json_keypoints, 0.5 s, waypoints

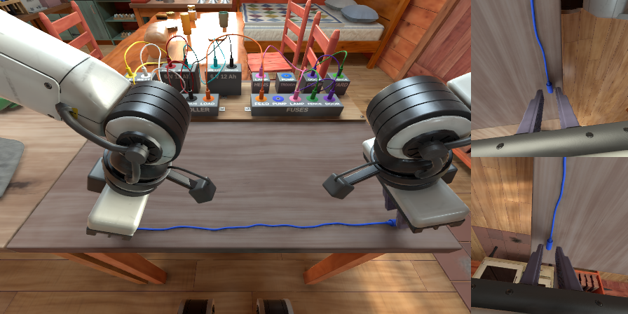R 295 -305 51, 1 -53 -85, 100 3 0, 25. L 283 214 50, -1 53 -85, -100 -1 0, 25. Base. Head 0 49. Camera 148 0 378, 66 0 -75, 0 -100 0
{"right": {"points": [293.5, -242.0, 152.5, 272.8, -306.1, 50.7, 317.4, -304.8, 50.6]}, "left": {"points": [283.8, 150.6, 152.0, 260.7, 213.9, 50.2, 305.3, 214.3, 50.1]}, "base": [0.0, 0.0, 0.000], "head": [0.002, 0.850]}

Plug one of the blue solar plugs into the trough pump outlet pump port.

{"right": {"points": [293.1, -262.4, 118.9, 273.5, -326.6, 17.0, 318.1, -324.7, 17.0]}, "left": {"points": [283.8, 172.4, 117.3, 260.8, 235.7, 15.5, 305.5, 236.1, 15.4]}, "base": [-0.1, 0.0, 0.000]}
